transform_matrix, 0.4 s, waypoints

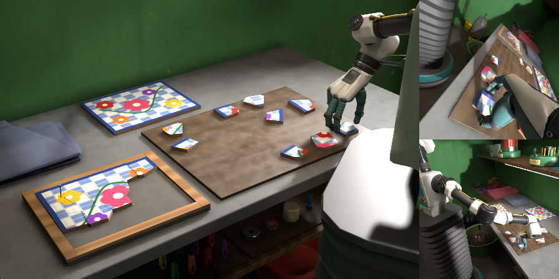R 252 -599 882, 0 0 -100, 54 84 0, 59, tips 15 10 124, 24 84 126, 6 84 125, -10 40 66, -21 39 60. Base. Camera -1 758 1599, 37 -79 -49, -91 -42 -1
matrix: -0.844 0.536 -0.004 0.252 0.536 0.844 0.004 -0.599 0.005 0.001 -1.000 0.882; gripper: 0.059; thumb: 0.015 0.010 0.124; index: 0.024 0.084 0.126; middle: 0.006 0.084 0.125; ring: -0.010 0.040 0.066; little: -0.021 0.039 0.060
base: 0.000 0.000 0.000

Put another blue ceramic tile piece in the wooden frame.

matrix: -0.844 0.536 -0.004 0.253 0.536 0.844 0.001 -0.599 0.004 -0.001 -1.000 0.874; thumb: 0.015 0.009 0.124; index: 0.023 0.085 0.126
